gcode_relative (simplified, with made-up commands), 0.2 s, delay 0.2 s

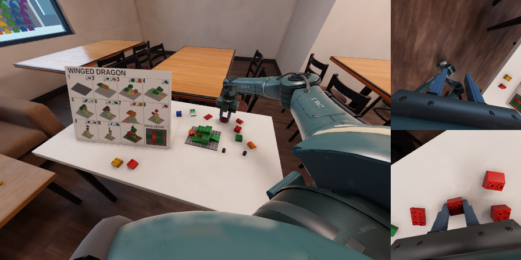R 541 -485 18, 0 0 -100, -86 -51 0, 30. L 307 338 246, 0 0 -100, 82 -58 0, 40. Base. Head -30 44. Camera 101 -41 503, 63 -36 -69, -50 -87 0

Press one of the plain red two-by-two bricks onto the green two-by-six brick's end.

T1 G91 G1 X-1.0 Y2.3 Z21.8 A0.0 B0.0 C0.5 S0.0
